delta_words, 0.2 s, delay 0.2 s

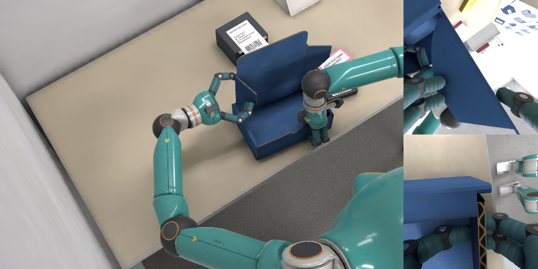R 183 1511 794, 3 100 -9, 39 -9 -92, 0, tips 0 -7 127, 12 8 129, -12 9 129. L -5 1349 850, 85 14 51, -33 -60 72, 60, tips 0 39 138, 12 -38 139, -12 -39 138. Base. Camera 2315, -8 88 47, 100 9 0

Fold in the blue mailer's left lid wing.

R right 4 down 9 tipnear 1 tipright 1t500513491i500487493m500487493 L right 21 up 8 away 20 tipaway 20 cw 3 tipleft 7 open 1t500500500i500499501m500501500 B500500500
